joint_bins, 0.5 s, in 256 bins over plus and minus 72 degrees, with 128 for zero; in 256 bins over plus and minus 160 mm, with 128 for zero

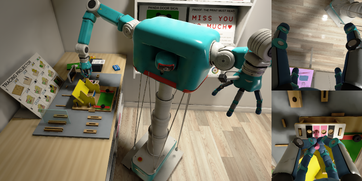R joints -3 107 -42 117 87 -42 -59, 230 -539 144, 0 1 -100, 18 98 1, 5, tips 0 -9 123, 10 0 123, 0 9 124, -9 0 123. L joints 10 110 19 127 -56 99 -45, 265 390 464, 0 0 -100, 0 -100 0, 126, tips 0 73 123, 73 0 123, 0 -73 123, -73 0 123. Torso joints 599. Base. Camera 829 377 862, -61 -47 -63, -62 78 2

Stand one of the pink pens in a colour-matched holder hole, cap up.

128 126 128 127 126 128 129 0 128 121 132 137 128 133 128 139 135 119 128 134 128 128 128 128 128 128 128 255 128 128 128 128 128 128 128 128 128 128 128 128 128 128 128 128
